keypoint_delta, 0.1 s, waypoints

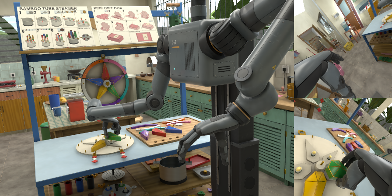R -243 484 1538, 0 100 0, 75 0 66, 41, tips 16 17 123, 26 76 124, 6 73 124, -13 42 57. L 134 298 694, -20 98 2, 98 20 -9, 96, tips 17 13 122, 29 -106 123, 6 -107 125, -18 -107 121. Base. Camera 1381, -1 18 98, 100 7 0

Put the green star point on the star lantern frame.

R501502500510499510489500491t502518497i499489498m500493498r500499500 L500500500502499500502501500 B500500499
